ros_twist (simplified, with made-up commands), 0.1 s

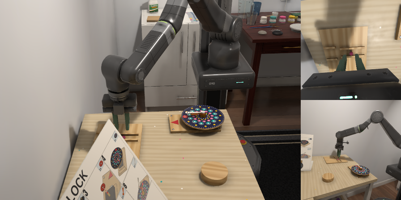R 553 -470 61, 0 0 -100, 3 100 0, 26. Camera 1432 -363 686, -86 -1 -51, 1 100 -3

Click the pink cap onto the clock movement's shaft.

twist: {linear: {x: 0.002, y: -0.001, z: -0.082}, angular: {x: 0.00, y: 0.00, z: 0.00}}
gripper: {position: 0.026}
